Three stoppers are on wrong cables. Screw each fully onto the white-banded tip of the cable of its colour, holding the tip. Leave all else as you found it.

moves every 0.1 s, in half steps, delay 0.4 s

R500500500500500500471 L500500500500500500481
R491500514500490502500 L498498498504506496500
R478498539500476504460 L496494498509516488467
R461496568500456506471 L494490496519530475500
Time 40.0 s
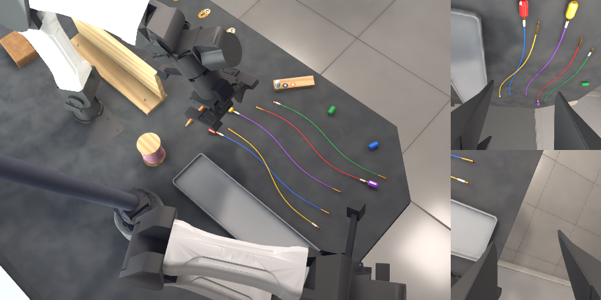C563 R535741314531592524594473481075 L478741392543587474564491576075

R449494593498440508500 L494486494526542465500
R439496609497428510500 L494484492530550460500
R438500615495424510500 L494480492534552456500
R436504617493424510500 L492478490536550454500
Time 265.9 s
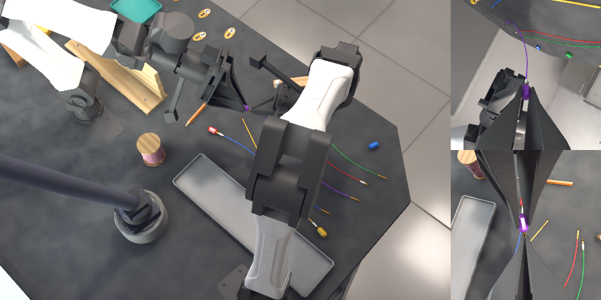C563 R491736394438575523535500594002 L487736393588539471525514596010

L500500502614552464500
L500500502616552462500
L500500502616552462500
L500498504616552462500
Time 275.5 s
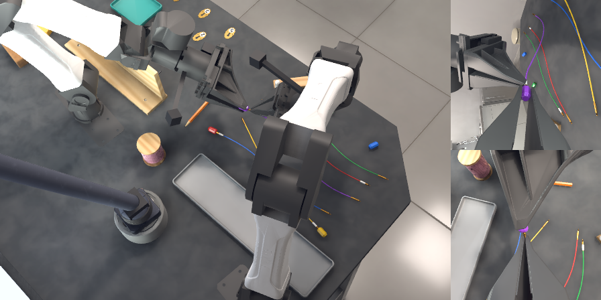C563 R491735394438575523535500594002 L487736393587540472469590531010

L498500502616552464500
L500500502616552464500
L500502500616552464500
L500500500616552464500
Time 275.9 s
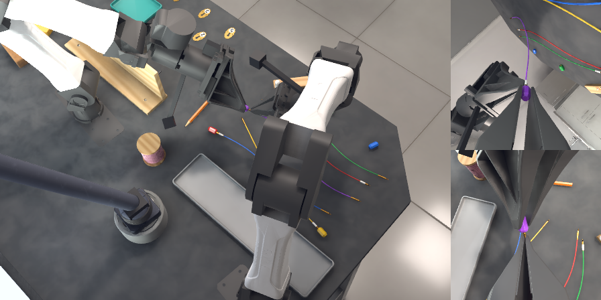C563 R491735394438575523535500594002 L487736393588539472514535593010

L500500502614552464500
L500500502616552462500
L500500502616554462500
L500498502616552464500
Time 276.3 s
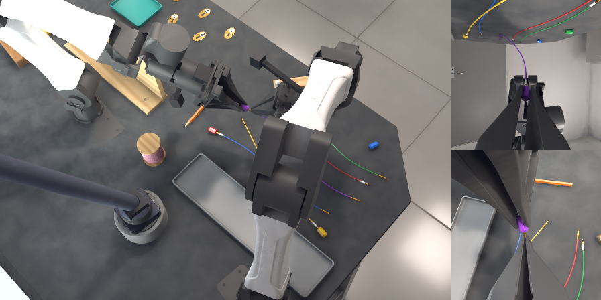C563 R491735394438575523535500594002 L487736393588540472542467585010

L500498502614552464500
L502498504614550462500
L502498502597542469500
L502498500559526481500
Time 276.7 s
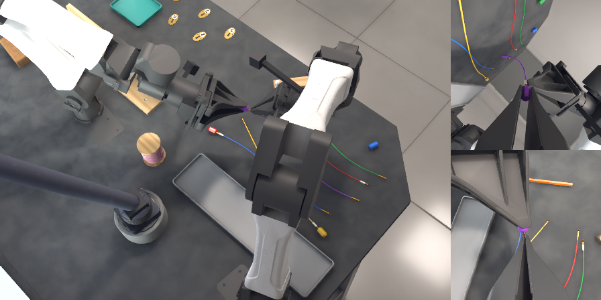C563 R491735394437575523535500594002 L487736394587540472546413520010

hold
hold
L500500500500500498509
hold
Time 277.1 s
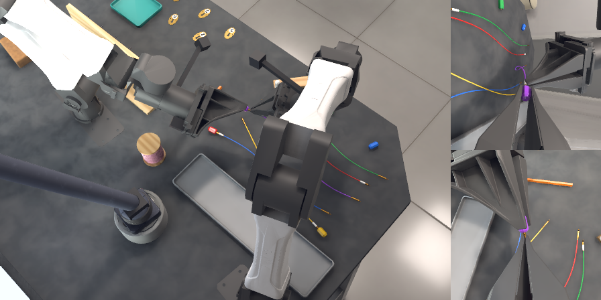C563 R491735394438575523535500594002 L488736394587540472525414455010

L500498500496498500517
L500498500462484510500
L500498500421464524500
L500500500394452533500
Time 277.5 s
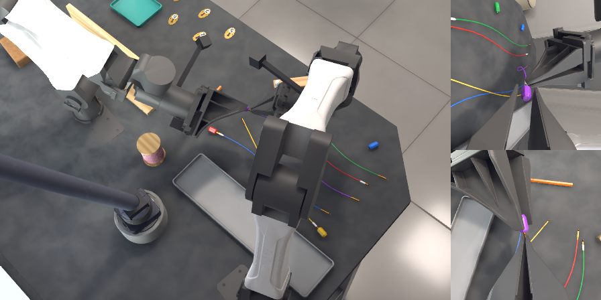C563 R491735394438575523535500594002 L487736394587540472524415453019

L500500498386448536500
L498502496384448538500
L498500496384448538500
L498500496384448538500
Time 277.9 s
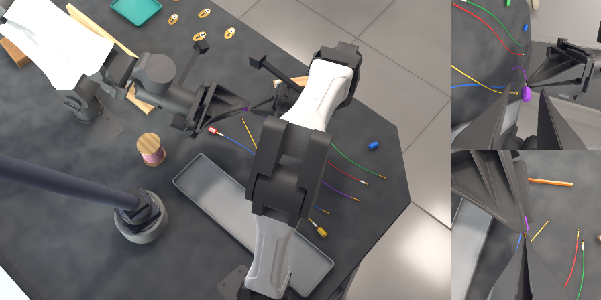C563 R491735394438575523535500594002 L488736394588539472540408497036

L498500496384448536500
L498500498384448536500
L498500498384448538500
L500498498384448538500
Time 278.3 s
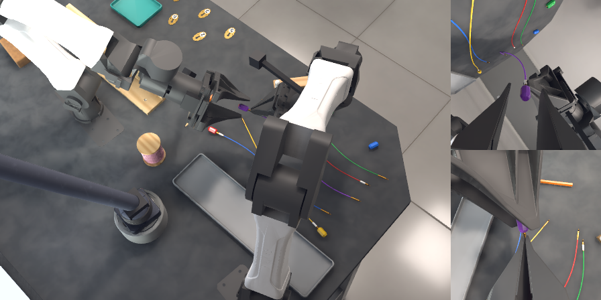C563 R491735394438575523535500594002 L487736394588539472546447571036

L500498498384448538500
L500498498384448536500
L500498500384448536500
L502496500384450536500
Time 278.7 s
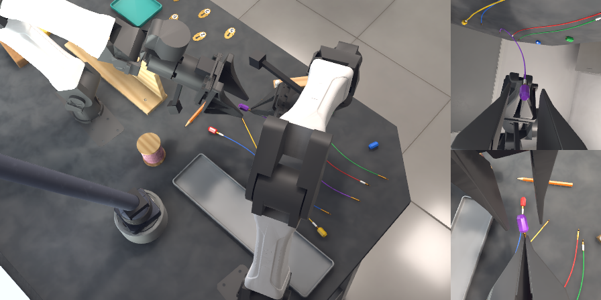C563 R491735394438575523535500594002 L487736393588539473520522595036

L502496500384450534500
L502496500382448534500
L502496502386450534473
L502496502421466524500
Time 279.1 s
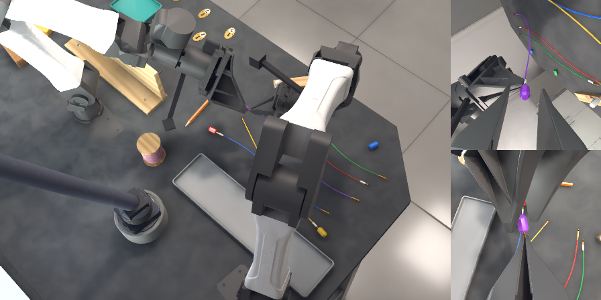C563 R491735394438575523535500594002 L487736393588540473479582553036

L502498500463484512500
hold
L502496500496498498497
hold
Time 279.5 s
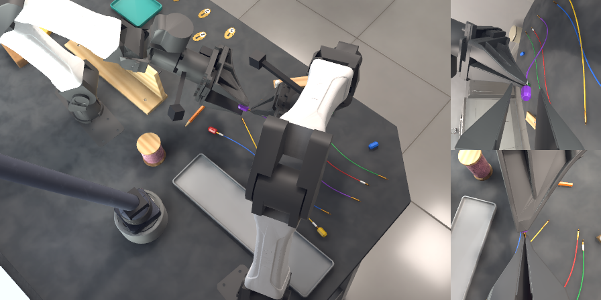C563 R490735394438575523535500594002 L488736394587540472454586479011

L502496500504502496500
L500498500537516486500
L500498498579536474500
L500498498606548467500
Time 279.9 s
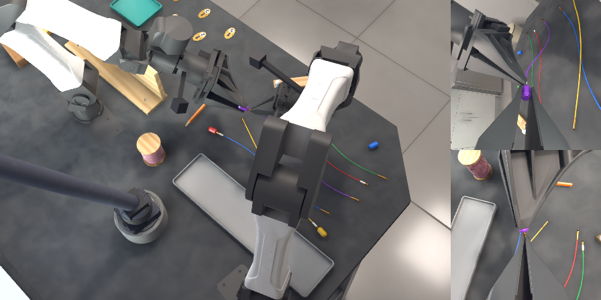C563 R491735394437575523535500594002 L488736393587540472454585476010

L500500498616552464500
L500500500616552462500
L500500502616552462500
L500500502618552464500
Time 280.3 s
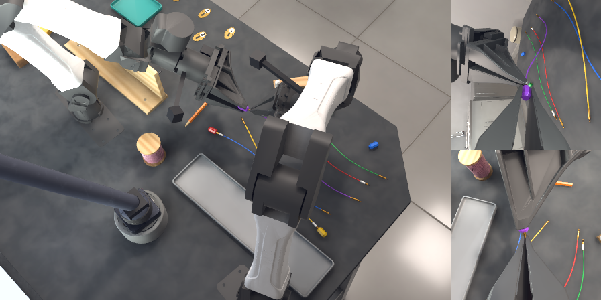C563 R491735394438575523535500594002 L487736393588540472465592520010

L500502502618552464500
L498502502616552464500
L498500502616552464500
L498500502616552464500
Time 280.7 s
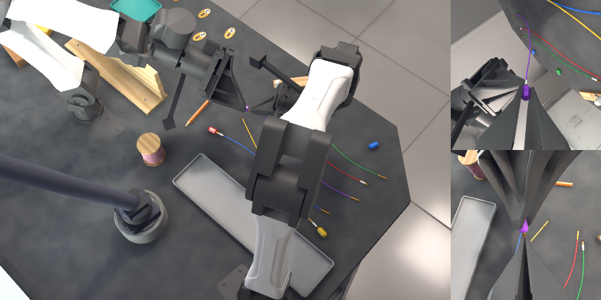C563 R491735394438575523535500594002 L487736393588539472503554584010

L500502502616552464500
L500502502616552464500
L500500502616552464500
L500500502618552464500
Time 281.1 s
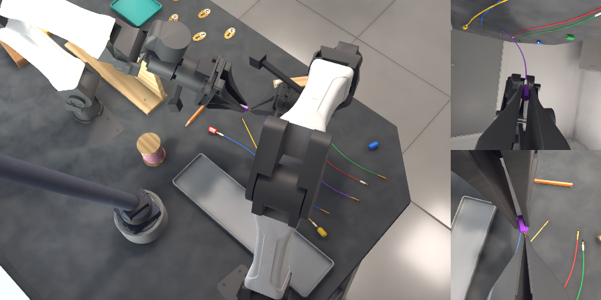C563 R491735394437574523535500594002 L487736393588539472538478590010

L500500504616552464500
L502500504616552464500
L502500504610550464500
L502498502579534474500
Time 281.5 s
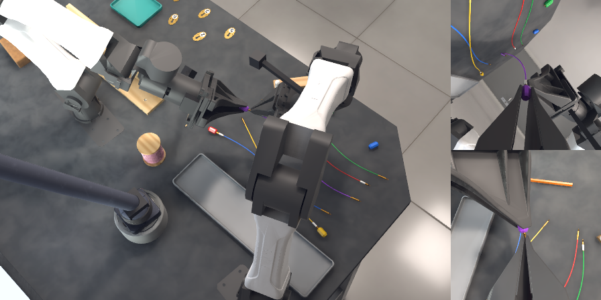C563 R491735394438575523535500594002 L487736394588540472546414522010

L500498500
L500500500510504496500
hold
hold
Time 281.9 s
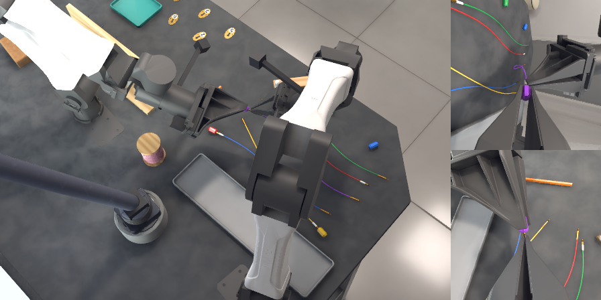C563 R491736394438575523535500594002 L488736394588540472527413459010

L500500500502500500509
hold
hold
L500500502500500500500
hold
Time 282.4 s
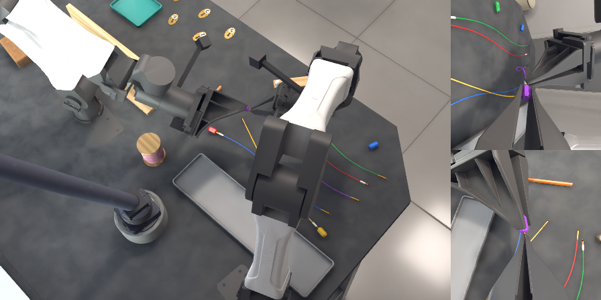C563 R491735394438575523535500594002 L488736394588539472524414455010

hold
L500500500496498502516
L500500500463484512500
L500500500423464524500
L498500500396452533500
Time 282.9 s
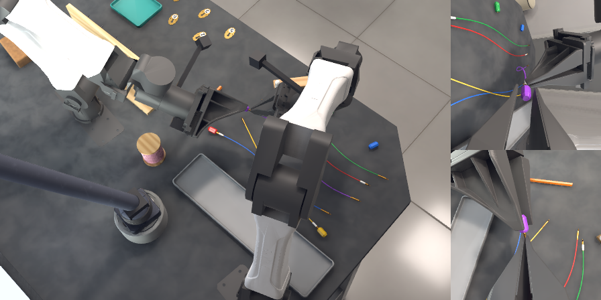C563 R491735394438575523535500594002 L488736394588539472524414455019

L498502498386448536500
L498502498384448536500
L498502498384448536500
L498500496386450536500
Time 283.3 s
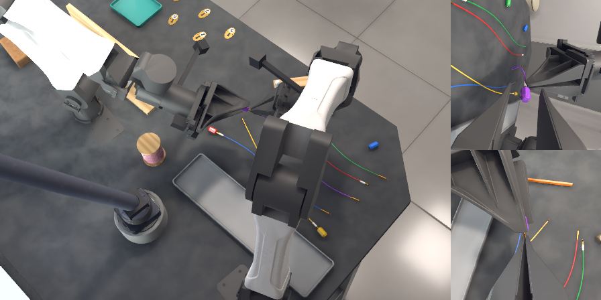C563 R491735394438575523535500594002 L488736394588539472543410507035

L498498496384448538500
L498496496384448538500
L498498496384448536500
L500500498384450536500
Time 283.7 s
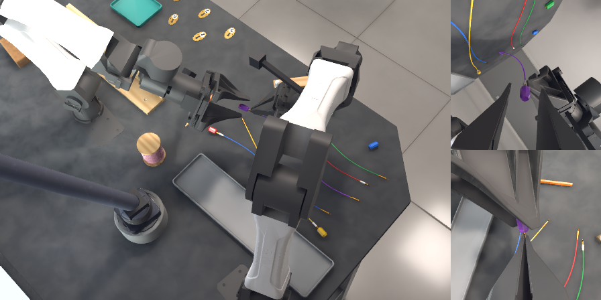C563 R491735394438575523535500594002 L487736394588539473546446571035

L502498498384448536500
L502496498384448536500
L502496498384448536500
L502496500384450534500
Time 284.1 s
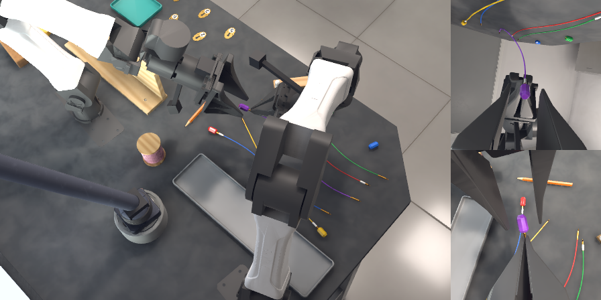C563 R491735394438575523535500594002 L487736393588539473520522596035

L502496500382448534500
L502496500384448534500
L502498502390450534474
L502498502423466522500
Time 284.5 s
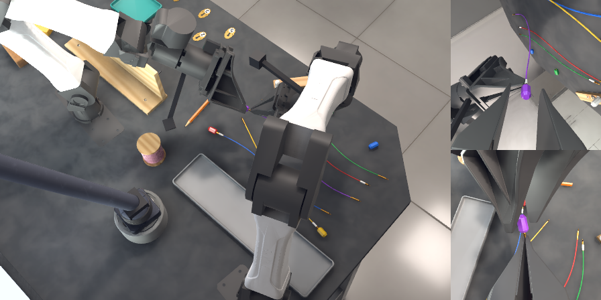C563 R491735394438575523535500594002 L488736393588540473479582553035

L500498500462484510500
L500496500488496501497
hold
hold
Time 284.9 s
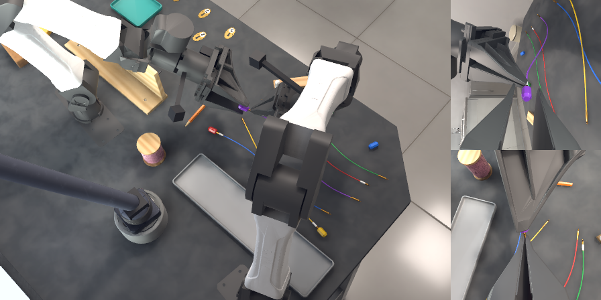C563 R491735394438575523535500594002 L488736394588540473455588483011

L502496498504504498500
L500498498535518488500
L500498496577536476500
L500500496604548467500
L500500500616552464500
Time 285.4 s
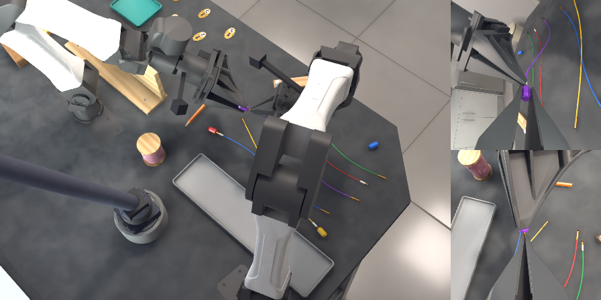C563 R491735394438574523535500594002 L488736394588540473454586478011

L500500500618552462500
L500500502616552464500
L500500502616552464500
L500500502616552464500
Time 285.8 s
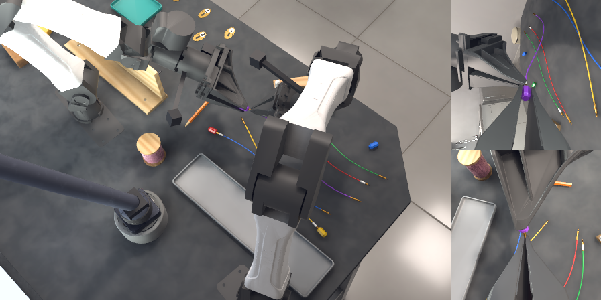C563 R491735394438575523535500594002 L488736393588540472469590531011

L500500502616552464500
L500500502614552464500
L500500502616552464500
L500500502618552462500
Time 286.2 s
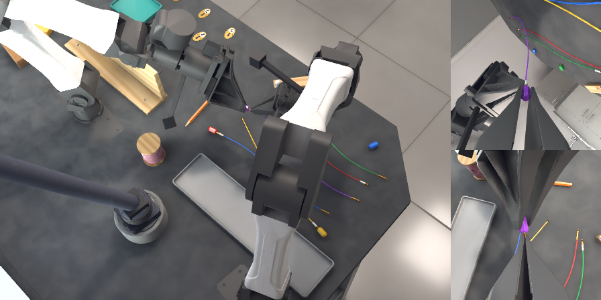C563 R491735394438575523535500594002 L487736393588539472509543590011

L500500502616552462500
L500500502616552464500
L500498502616552464500
L500498502616552464500
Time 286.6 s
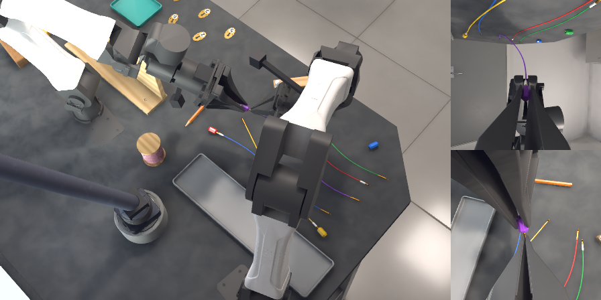C563 R491735394438575523535500594002 L487736394588540473542467585010

L502498502616552464500
L502498502612550464500
L500498502579534474500
L500498500539516486500
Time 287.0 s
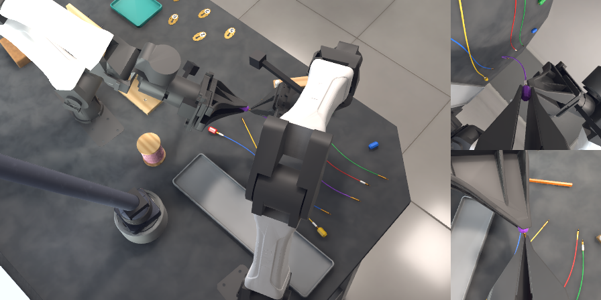C563 R490735394437574523535500594002 L487736394588539472544411510010

hold
hold
L500500500500500500509
hold
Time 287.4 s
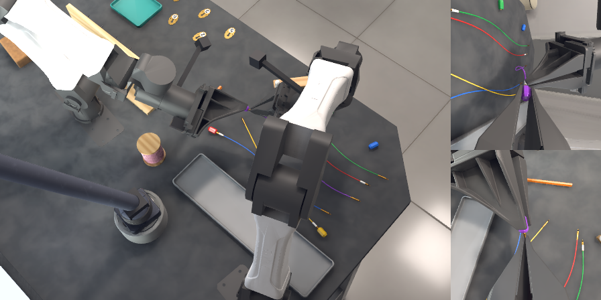C563 R490735394437574523535500594002 L488736394588539473524414454010

hold
hold
L500500500496498500516
L500500500463484512500
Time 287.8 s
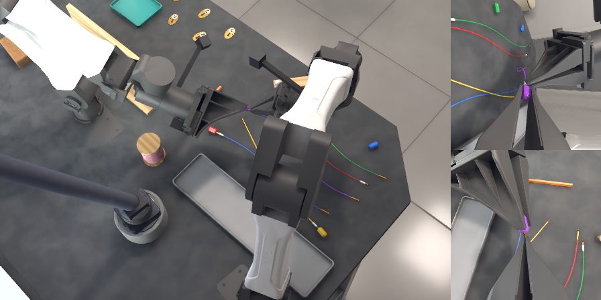C563 R491735394437574523535500594002 L488736394588539473524415454019

L500500502421464524500
L500498500394452533500
L500500500386448536500
L500500498384448536500
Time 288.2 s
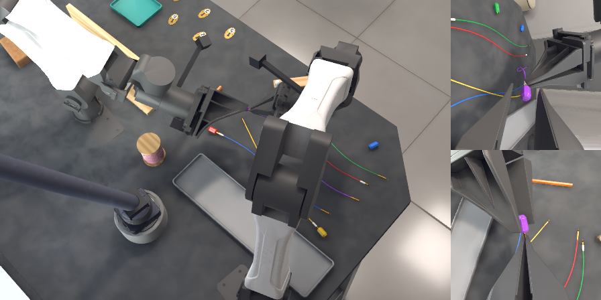C563 R491735394437574523535500594002 L488736394588539472525414456035

L500502496384448536500
L498500496384448538500
L498498496384448538500
L498498496384448538500
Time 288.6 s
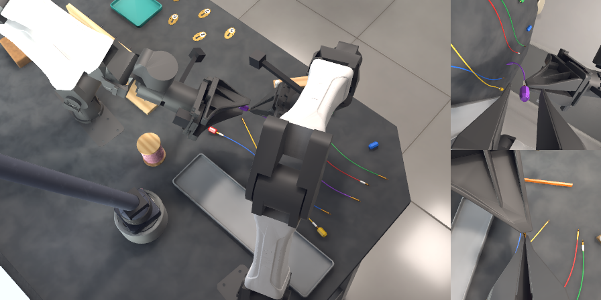C563 R491735394437574523535500594002 L488736394588539472546415527035

L498498496384448536500
L500498498384448536500
L500498498384448536500
L502498498384448536500
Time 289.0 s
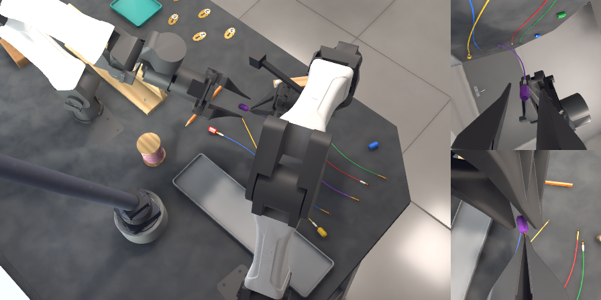C563 R491735394437574523535500594002 L488736393588539473539473588035

L502496500384448536500
L502496500384448534500
L502496500384448534500
L502496502384448534500
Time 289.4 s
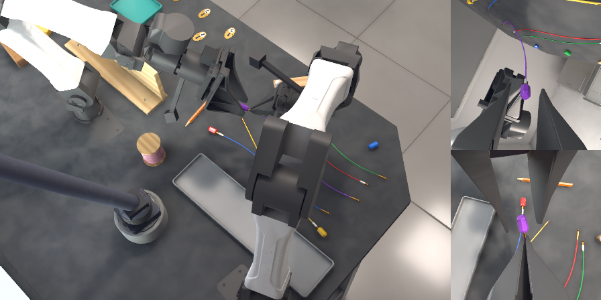C563 R491735394437574523535500594002 L488736393588540473499557582035

L502496502390452534473
L500496502421466522500
L500498500460482510500
hold
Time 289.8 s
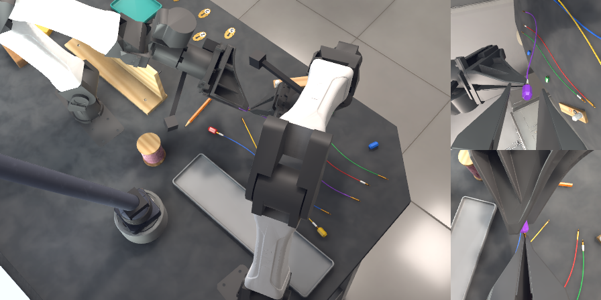C563 R491735394437574523535500594002 L488735393588540473466591526035

L502496500502500498500
L502496500535518486497
L502498498577536474500
L500498496606548467500
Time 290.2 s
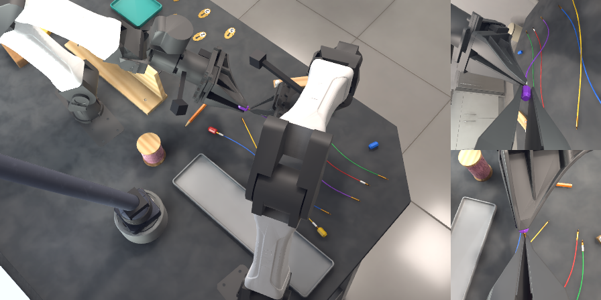C563 R490735394437574524535500594002 L488735393587540473454586478011

L500498500616552464500
L500498500614552464500
L500500500616554462500
L500500500614552462500
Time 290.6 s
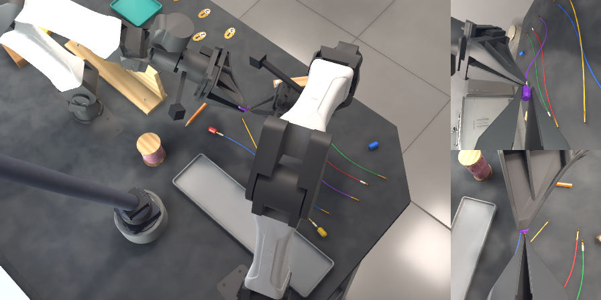C563 R490735394437574523535500594002 L488736393587540473462592512011

L500500502616552464500
L500500502616552464500
L500500502616552464500
L500500502616552464500
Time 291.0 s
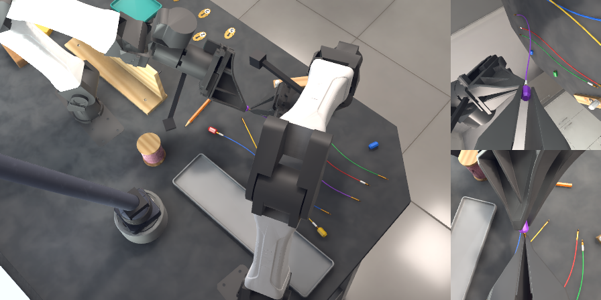C563 R490735394437574523535500594002 L488736393588540473498560580011

L500500502616552464500
L500500502616552464500
L500500502616552464500
L502498502616554464500
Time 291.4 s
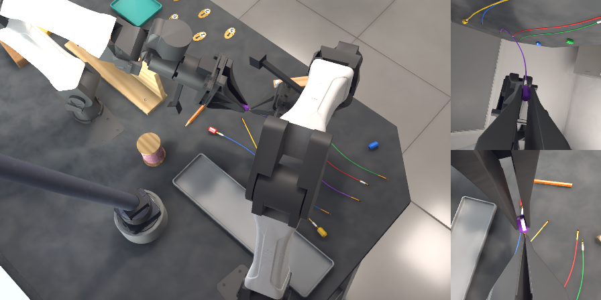C563 R491735394437574523535500594002 L488736393588540473538476589011

L502498502614552464500
L502498502593542471500
L502496502565528479500
L502496502545520484500
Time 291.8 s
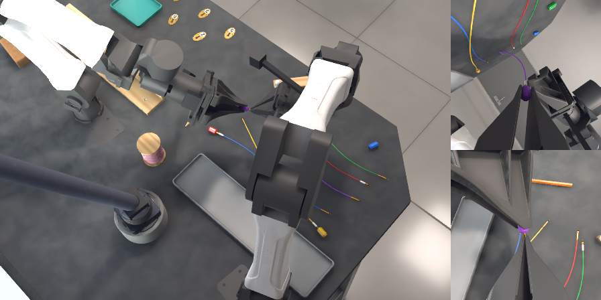C563 R490735394437574523535500594001 L487736394588540473548422541011

L502496502541518486500
L502496500539518486500
L502496500537516486500
L502496500527512489500
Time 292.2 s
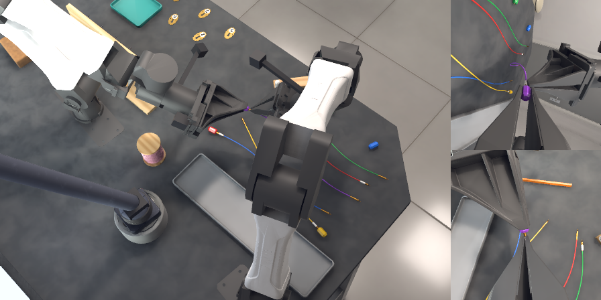C563 R491735394438574523535499594001 L488736394587540472537409482011

hold
hold
hold
hold
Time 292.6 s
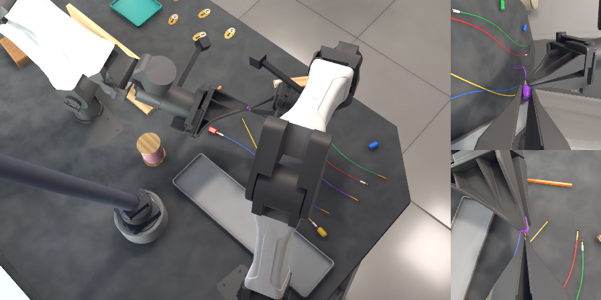C563 R491735394437574523535500594001 L488736394588540473526414457011

hold
hold
hold
hold
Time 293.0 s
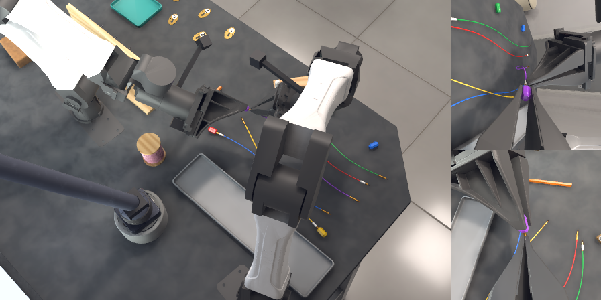C563 R491735394438574523535500594001 L488736394588540473525415454011

hold
hold
hold
hold
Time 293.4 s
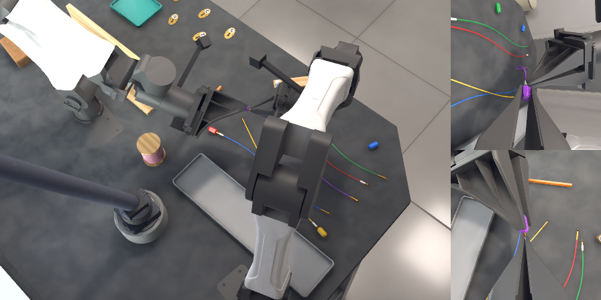C563 R491735394438574523535500594001 L488736394588540473525415454011

hold
hold
hold
hold
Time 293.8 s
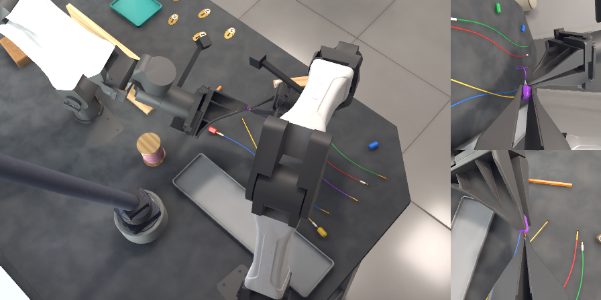C563 R491735394438574523535500594001 L488736394588540473525415454011

R498498500500500502512
hold
hold
hold
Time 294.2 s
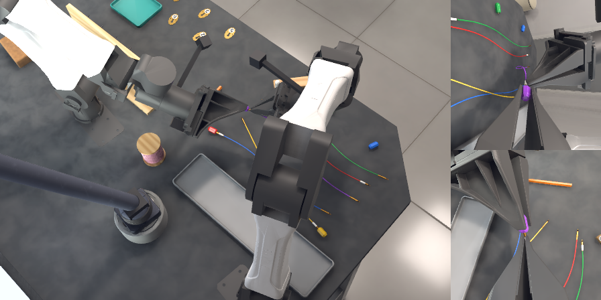C563 R491735394438574523535500594001 L488736394588540473525415454011

hold
R498502498
R496504498
R496504498
